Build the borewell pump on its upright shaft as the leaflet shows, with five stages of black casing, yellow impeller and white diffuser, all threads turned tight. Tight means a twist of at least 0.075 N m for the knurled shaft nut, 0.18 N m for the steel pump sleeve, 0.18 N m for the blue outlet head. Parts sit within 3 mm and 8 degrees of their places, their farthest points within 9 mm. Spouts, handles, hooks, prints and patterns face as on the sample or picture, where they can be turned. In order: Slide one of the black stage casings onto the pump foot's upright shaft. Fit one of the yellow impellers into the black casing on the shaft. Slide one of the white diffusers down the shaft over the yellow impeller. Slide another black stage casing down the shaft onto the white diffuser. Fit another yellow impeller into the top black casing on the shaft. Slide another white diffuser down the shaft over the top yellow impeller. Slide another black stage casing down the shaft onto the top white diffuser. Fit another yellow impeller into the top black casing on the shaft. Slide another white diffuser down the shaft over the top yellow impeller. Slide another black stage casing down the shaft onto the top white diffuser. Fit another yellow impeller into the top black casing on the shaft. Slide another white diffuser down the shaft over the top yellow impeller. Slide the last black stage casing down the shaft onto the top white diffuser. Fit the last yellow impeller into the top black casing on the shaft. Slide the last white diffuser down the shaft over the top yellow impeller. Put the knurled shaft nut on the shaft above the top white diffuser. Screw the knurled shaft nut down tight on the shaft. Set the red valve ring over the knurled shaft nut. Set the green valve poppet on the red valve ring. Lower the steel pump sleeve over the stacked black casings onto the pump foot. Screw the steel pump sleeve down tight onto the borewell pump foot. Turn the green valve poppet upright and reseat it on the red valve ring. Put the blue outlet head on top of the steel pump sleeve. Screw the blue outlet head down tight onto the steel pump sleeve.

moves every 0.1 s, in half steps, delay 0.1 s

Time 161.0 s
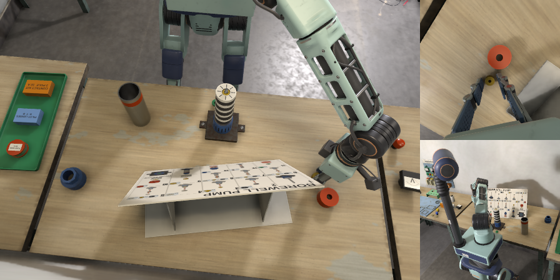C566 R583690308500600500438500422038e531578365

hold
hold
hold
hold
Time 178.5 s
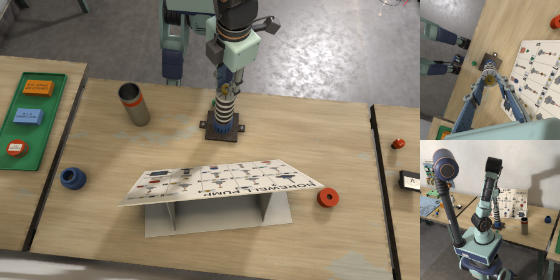C566 R515639349500600500572500431037e478519411

R500502500500388500500
R498502499501398498500
R500500500501436498500
hold
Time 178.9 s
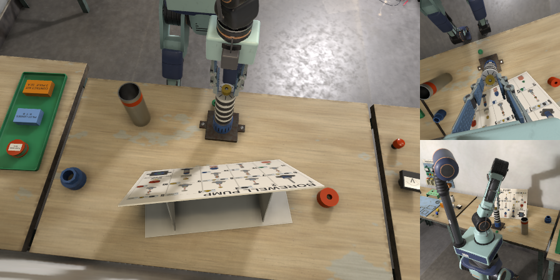C566 R515639349500600500600500501037e470523409

hold
hold
R500500500500500500482
hold
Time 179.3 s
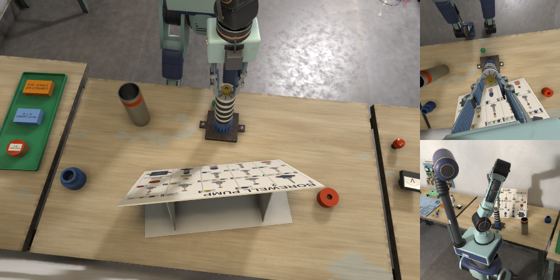C566 R515639349500600500600500505036e470523409

hold
R497500500
hold
R497500500500500500492
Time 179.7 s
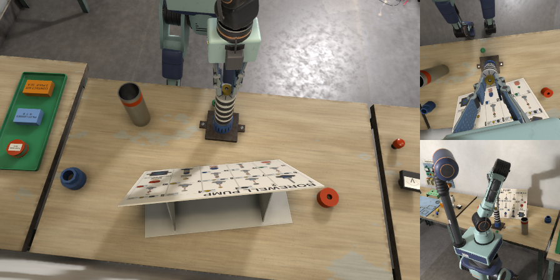C566 R515639349500600500600500505024e470523409

R497500500500508500500
R497500500499546502500
R497500500499588502504
R497500500499608502500
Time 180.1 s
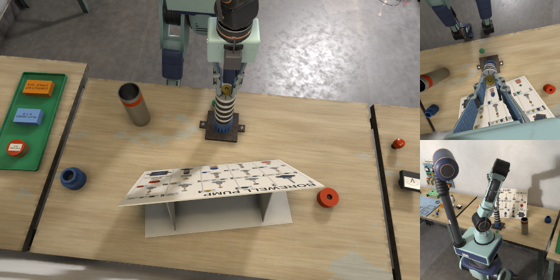C566 R515639349500600500598500482024e474521410

R500500500499612502500
R500500500499608502500
R500500500500610500500
R501500498500610500500
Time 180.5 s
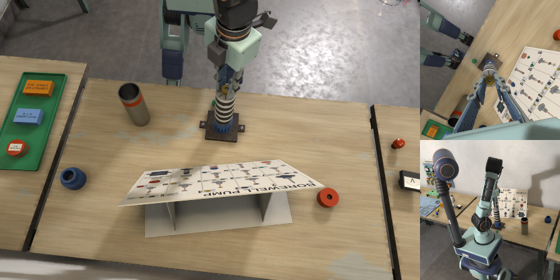C566 R515639349500600500553500415024e483518413

R501500498500610503500
R501500498500608503500
R501500498500610500500
R503500497500612500500
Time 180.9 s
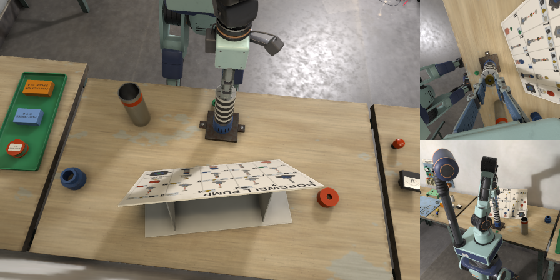C566 R515639349500600500473500404024e489516414

R501500496500610500500
R501500496500612500500
R501500496499610502500
R501500496499610502500e509498502
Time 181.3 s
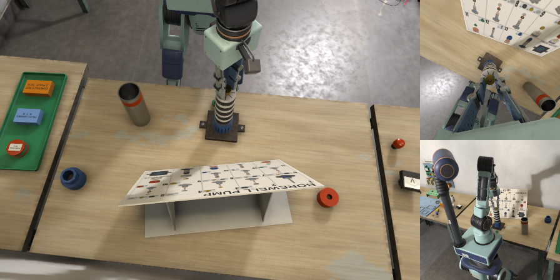C566 R515639350500600501410500456024e493516415

R501500496497608500500
R499500494499610502500
R499500494499612502500
R499500494499610502500
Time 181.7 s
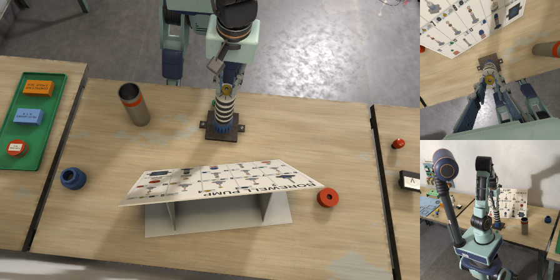C566 R515639350500600501407500536024e495515416

R499500494499610502500
R498500496499610502500
R498500496500610503500
R498500496500612503500
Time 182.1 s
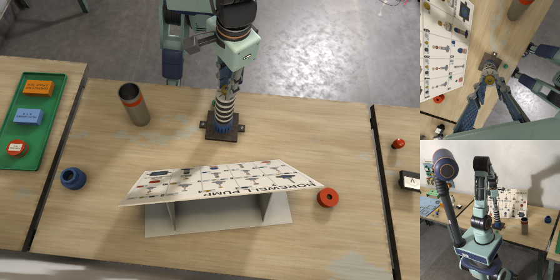C566 R515639349501600500463500593024e498515416

R498500496500610503500
R497500497500610503500
R497500497500612503500
R497500497500612500500
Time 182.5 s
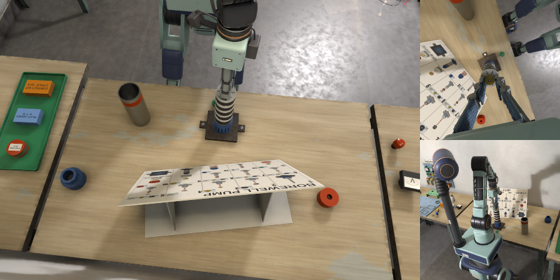C566 R515640349500600500544500590024e501515417

R498500499500602500500
R498500499502564501500
R498498499502524501500
hold
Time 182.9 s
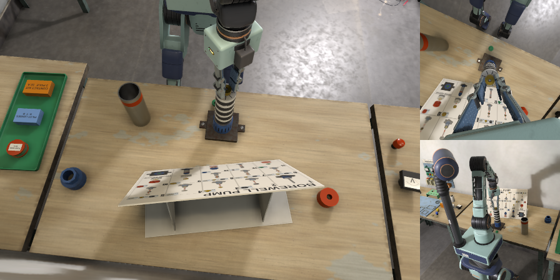C566 R515640349500600500587500549024e503515417

hold
R498498499500498500513
hold
hold
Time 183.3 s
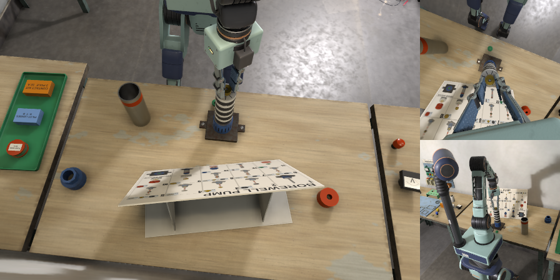C566 R515639349500600500587500549028e503515417

hold
R502502501
hold
hold
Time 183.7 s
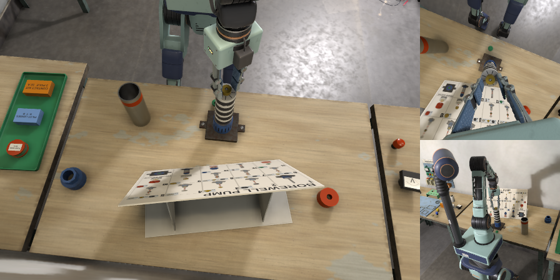C566 R515639349500600500587500549037e503515417

hold
R500500500500454500500
R500500500500408500500
R500500500500392500500
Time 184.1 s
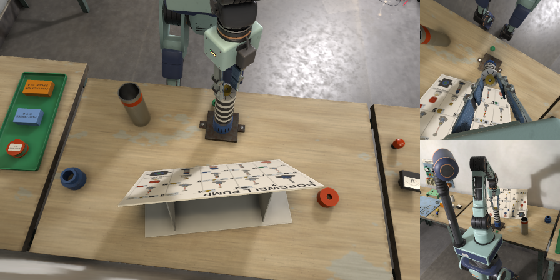C566 R515640349500600500565500576037e502515416

R500500500500392500500e483500499
R499500502500392500500
R497500500501392498500
R500500500501390498500
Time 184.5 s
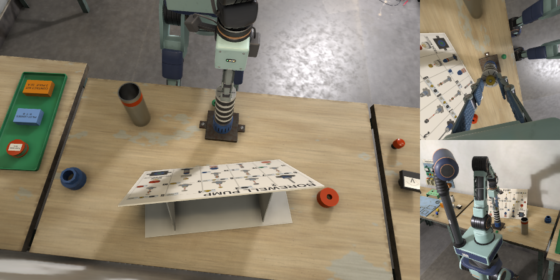C566 R515639349500600500490500599037e499515416

R501500498500390500500
R500500500498390499500
R500500500501390498500
R500500500500390500500
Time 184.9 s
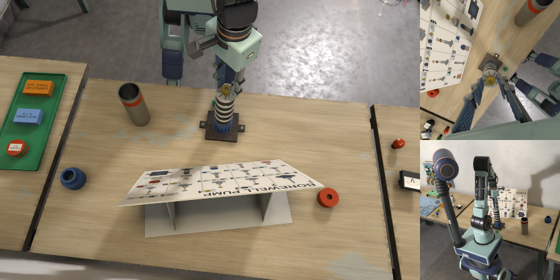C566 R515639349500600500419500559037e496515416

R500500500500392500500
R499500502500390500500
R500500500501392498500e478504495
R500500500500388500500
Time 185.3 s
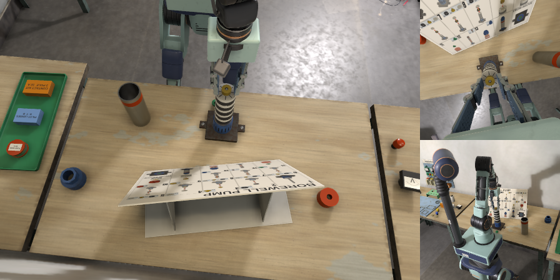C566 R515639349500600500402500482037e493516415

R498500499500388500500
R500500500500388500500
R500500500500390500500
R500500500500390500500
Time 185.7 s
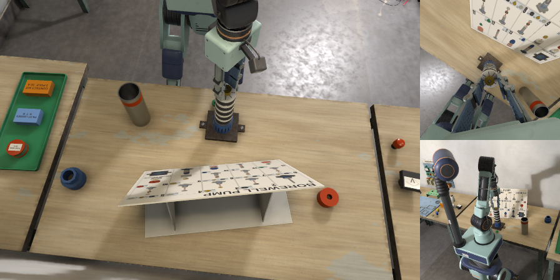C566 R515639349500600500448500415037e489516415

R500502500501392498500
R500502500501390498500e469508490
R500500500500390500500
R499500502500392500500
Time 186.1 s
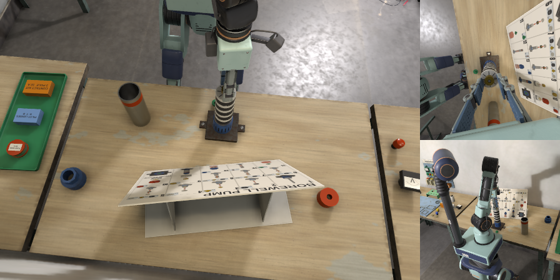C566 R515639349500600500528500404037e484518413

R500500500500392500500
R498500499500390500500e461514488
R498500499500398500500
R500500500500436500500
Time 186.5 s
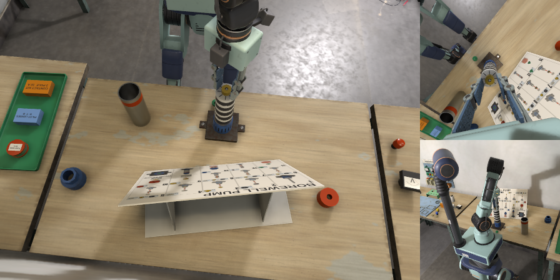C566 R515639349500600500588500453037e476520411

hold
hold
hold
R500500500500500500482
hold
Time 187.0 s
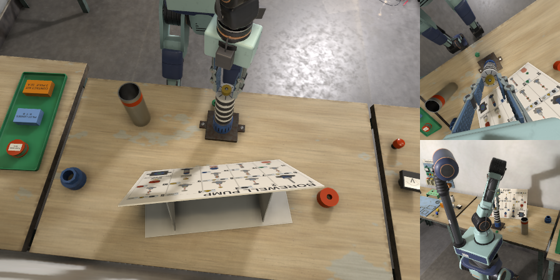C566 R515639349500600500593500462037e475521411

hold
hold
hold
hold
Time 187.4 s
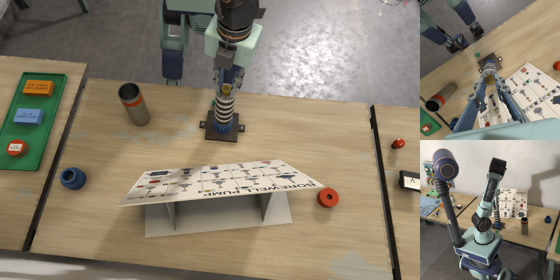C566 R515639349500600500593500462024e475521411

R500500500500508500493
R500500500500546500504
R500500500500588500500
R500500500500608500500
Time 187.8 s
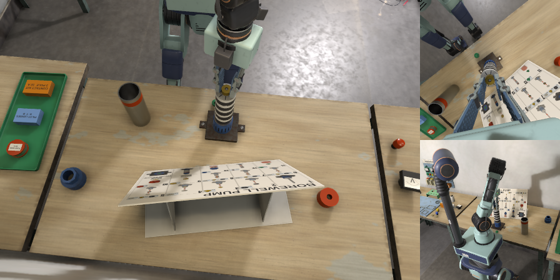C566 R515639349500600500581500441024e479519411

R500500500500608500500
R501500498500610500500
R501500498499610502500
R501500498499610502500
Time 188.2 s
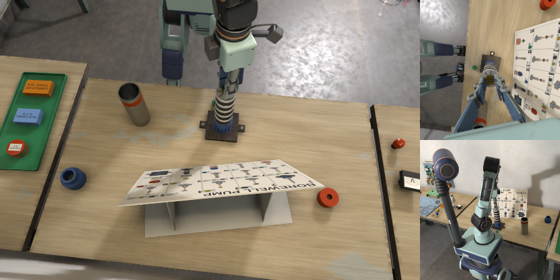C566 R515639349500600500512500401024e486517413

R503500497499610502500
R503500497500610500500
R501500496500612500500
R501500496499610502500
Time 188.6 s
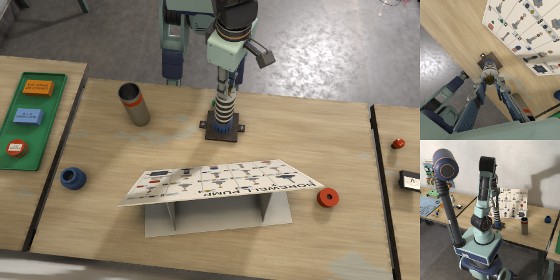C566 R515640349500600501434500425024e491516414

R501500496499608502500
R501498496497608500500
R501498496497610500500
R499498494499612502500
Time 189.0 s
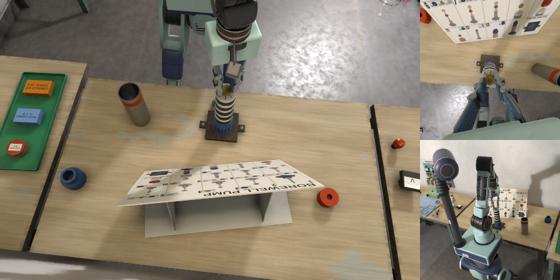C566 R515640350500600501400500497024e495515415

R499498494499610502500
R499498494499610502500
R500498497499610502500
R501498498499614502500
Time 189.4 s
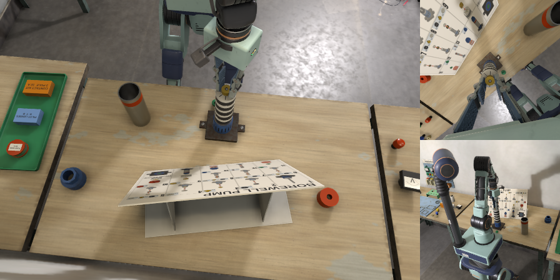C566 R515640349500600500430500571025e498515416

R503498500500614500500e505500504
R503498500500614500500
R503500497498610499500
R503500497497614500500
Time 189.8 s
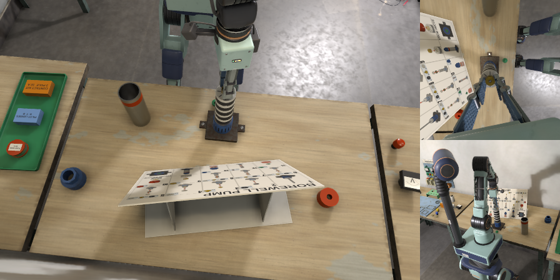C566 R515640349500600501505499600025e500515416

R503500497499606502490
R500500497500568500500
R498500499500526500504
hold
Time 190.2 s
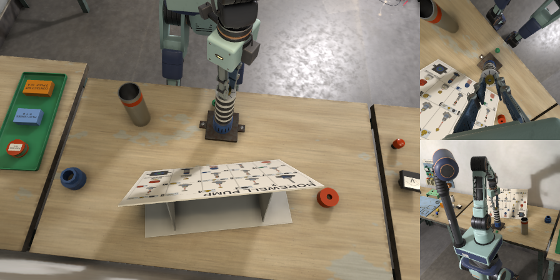C566 R515640349500600500560500580023e501515417

hold
hold
hold
R498500499500502500514
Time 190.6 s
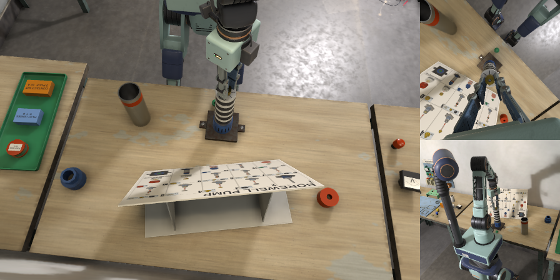C566 R515640349500600500561500579023e501515417

hold
hold
hold
hold
hold
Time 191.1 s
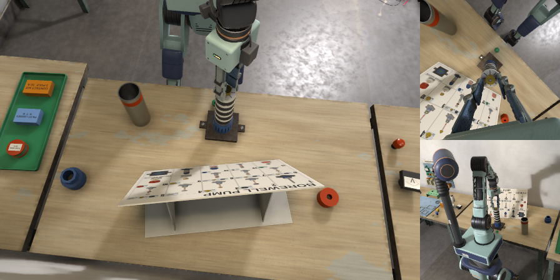C566 R515640349500600500561500579038e501515416

R519496487500496500500
R540494468498492499537
R562496450498488499500
R577498439497486497500
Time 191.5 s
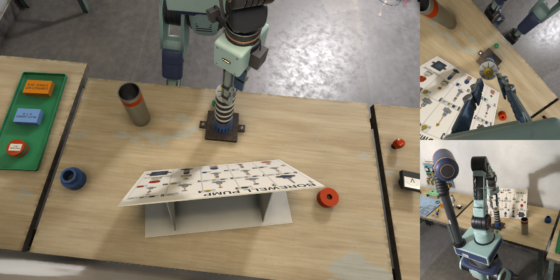C566 R523639343501600500557500582049e503517412

R585500432497484497500
R587500429498484496500
R586500431498484496500
R586500431497484495500
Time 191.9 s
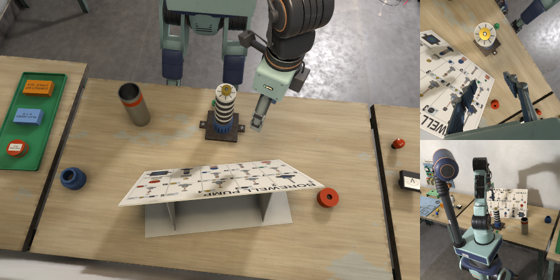C566 R541638328503600499547499588075e509524398

R585500432495484496500e524544442
R584500430495484496500e529550441
R586502431498484496500
R587502432498484496500
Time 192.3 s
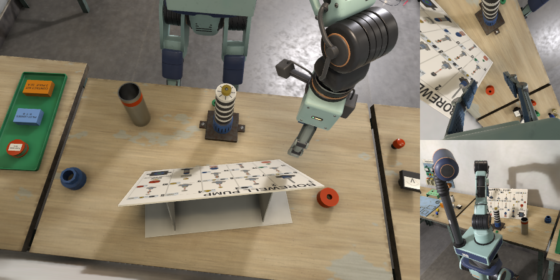C566 R560639313506600498536499593075e516536385

R586506431497484495500
R582514433497484495500
R575536438497484495500
R571556442497484495500
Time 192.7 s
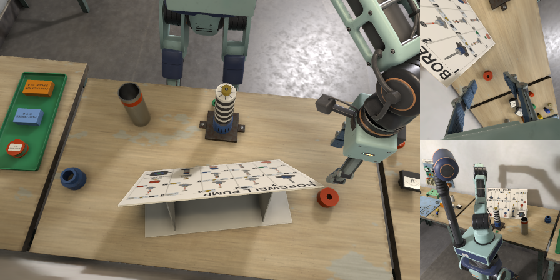C566 R578642299509600499524499597075e527555373

R551578457497484495500
R534594471497484495500
R518602484497486495500
R508602491498486496500
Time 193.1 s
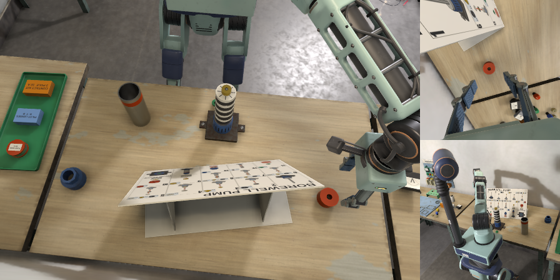C566 R586662292512599499513499599075e533574367

R501588496498486496500
R500562497497490497500
R500530500
hold
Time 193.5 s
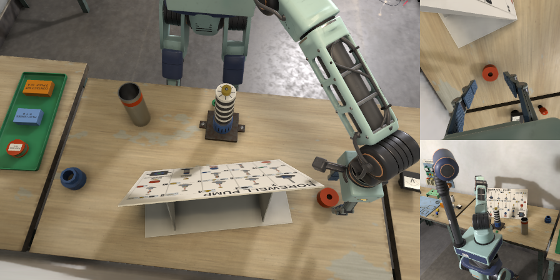C566 R587676292513599499505500600075e534582365

hold
hold
hold
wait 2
R503526500501500498491
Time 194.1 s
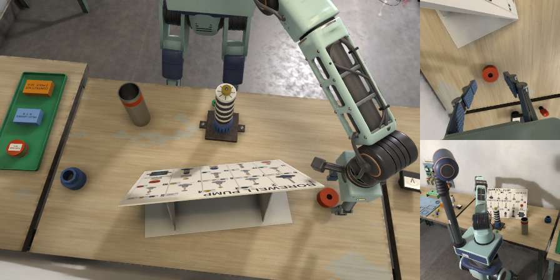C566 R586676292513599499506500600075e533581365

R506552502
R506560502
R503544500
R500524500
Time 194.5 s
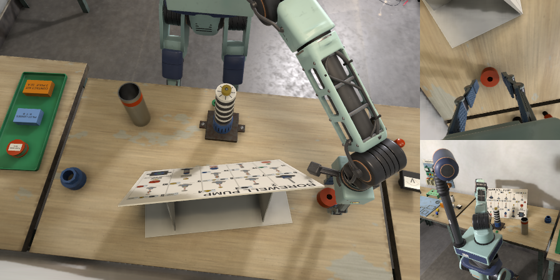C566 R587686292514599500506500600066e535589364

hold
R500500500
R500500500499500502479
hold
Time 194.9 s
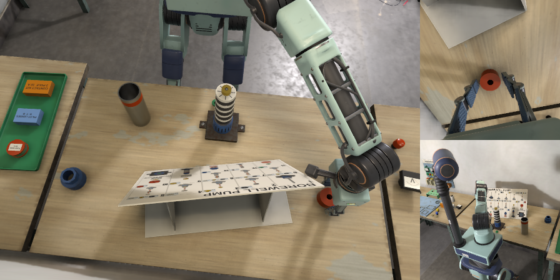C566 R587688292514599499506500600065e535590364

hold
hold
hold
hold
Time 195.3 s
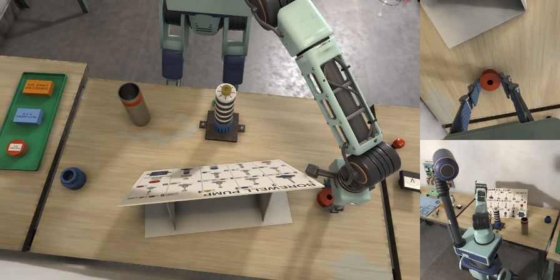C566 R587688292513599499506500600051e535590364

hold
R500500500501500498492
hold
hold
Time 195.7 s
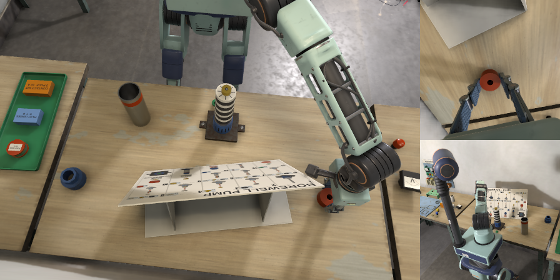C566 R587688292514599500506500600051e535590364

hold
hold
R496478505500496500500
R491452511500490500500
R478428526500488500500e468410507
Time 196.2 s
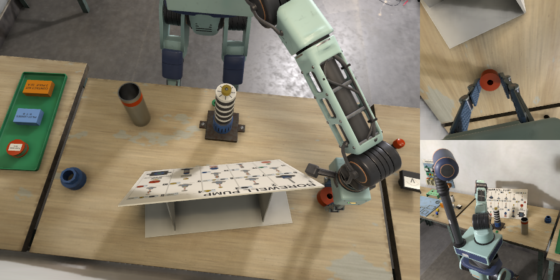C566 R587683293514599500502500600050e533584364

R466422544500486500500e456388513
R458418556500484500500e448380525
R455420564502484501500
R454426565503484500500
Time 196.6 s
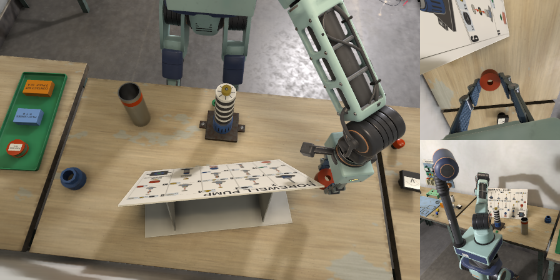C566 R578666304514599500491501600050e523559370

R452426564504484501500
R452426564504484501500
R450428563502484501500
R445432563502484501500
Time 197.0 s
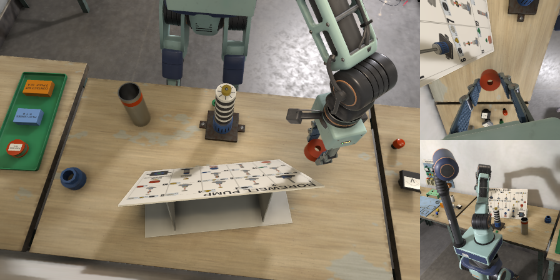C566 R568650318514599502479501598050e513540381

R438436563504484501500
R430442559504484501500
R423448556503484500500
R415456552503484500500e449456559
